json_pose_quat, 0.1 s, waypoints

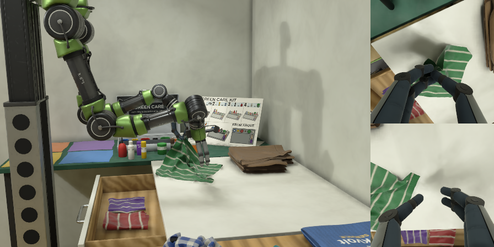R 569 -182 914, 17 3 -98, 1 -100 -3, 34, tips 0 -26 146, 12 25 147, -12 25 146. L 530 159 940, 15 -6 -99, 86 -48 16, 0, tips 0 6 144, 12 -6 147, -12 3 144. Base. Camera 297 -1696 1326, 13 98 -17, 99 -14 -2
{"right": {"position": [0.569, -0.182, 0.914], "rotation": [0.017, -0.996, -0.001, -0.085], "gripper": 0.034, "thumb": [0.000, -0.026, 0.146], "index": [0.012, 0.025, 0.147], "middle": [-0.012, 0.025, 0.146]}, "left": {"position": [0.530, 0.159, 0.940], "rotation": [0.066, 0.858, 0.508, 0.050], "gripper": 0.000, "thumb": [0.000, 0.006, 0.144], "index": [0.012, -0.006, 0.147], "middle": [-0.012, 0.003, 0.144]}, "base": [0.000, 0.000, 0.000]}

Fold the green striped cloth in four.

{"right": {"rotation": [0.014, -0.996, 0.002, -0.082], "middle": [-0.012, 0.024, 0.146]}, "left": {"position": [0.546, 0.114, 0.985], "rotation": [0.098, 0.876, 0.467, 0.073], "gripper": 0.001, "thumb": [0.000, -0.025, 0.124], "index": [0.012, 0.021, 0.131], "middle": [-0.012, 0.022, 0.132]}, "base": [0.000, 0.001, 0.000]}
